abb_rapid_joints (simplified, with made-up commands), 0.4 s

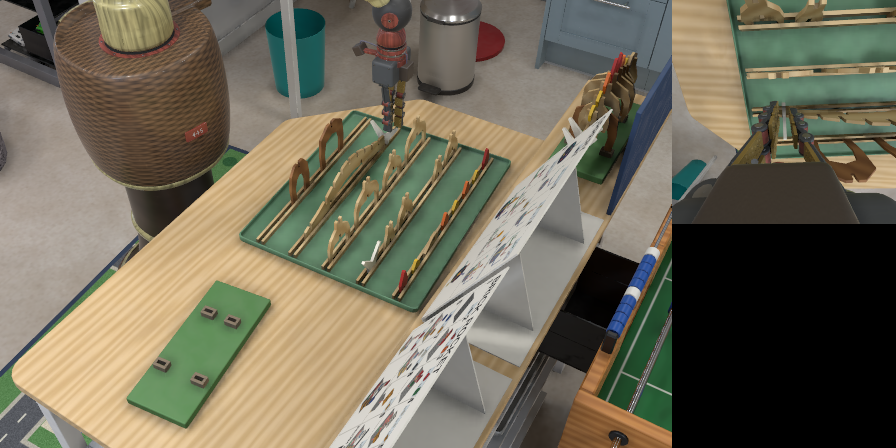R joints -35 31 33 87 -1 29 20, 507 332 87, 1 0 -100, 28 -96 1, 16. Torso joints 294. Base. Camera 1472 -710 1171, -53 47 -71, 69 72 -3
MoveAbsJ [-35.2,30.5,33.0,86.6,-1.3,29.2,20.3], v10, fine, tool0;
g_MoveTo 16.0;
Set_torso [294.2];
Set_base [0.0,0.0,0.0];

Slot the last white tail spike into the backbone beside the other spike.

MoveAbsJ [-31.8,24.8,30.4,88.5,-0.9,35.9,26.6], v200, fine, tool0;
g_MoveTo 26.0;
Set_base [0.0,0.2,0.0];
